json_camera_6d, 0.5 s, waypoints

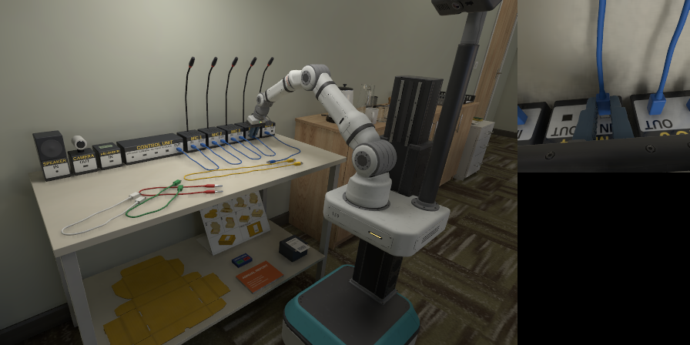R -34 -206 1679, -30 70 65, -78 22 -59, 15. Base. Camera 1301, 3 -92 -38
{"arm": {"position": [-0.034, -0.206, 1.679], "rotation": [0.557, 0.681, -0.476, -0.776, 0.222, -0.590], "gripper": 0.015}, "base": [0.000, 0.000, 0.000]}

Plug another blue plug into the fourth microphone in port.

{"arm": {"position": [-0.040, -0.209, 1.686], "rotation": [0.559, 0.688, -0.463, -0.770, 0.223, -0.597], "gripper": 0.000}, "base": [0.000, 0.000, 0.000]}
